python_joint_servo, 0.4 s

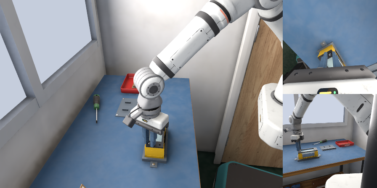R joints -43 45 86 0 49 -37, 510 416 882, 0 -1 -100, 99 -17 0, 15. Torso joints 493. Camera 318 852 1371, 38 -76 -54, -90 -43 -3
arm.servo_j([-0.749, 0.787, 1.500, -0.006, 0.859, -0.648])
arm.gripper.move(0.015)
torso.move(0.493)

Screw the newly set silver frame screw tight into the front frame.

arm.servo_j([-0.748, 0.788, 1.497, -0.006, 0.863, -1.662])
